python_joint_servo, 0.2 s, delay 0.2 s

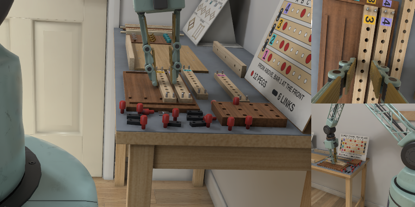R joints 18 46 101 -15 31 -5, 780 -293 47, -1 -14 -99, -1 -99 14, 35. Torso joints 105. Camera -285 -147 327, 94 -12 -32, -10 -99 6
arm.servo_j([0.315, 0.800, 1.768, -0.262, 0.550, -0.082])
arm.gripper.move(0.035)
torso.move(0.105)

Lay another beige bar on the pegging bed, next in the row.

arm.servo_j([0.316, 0.781, 1.759, -0.253, 0.576, -0.095])
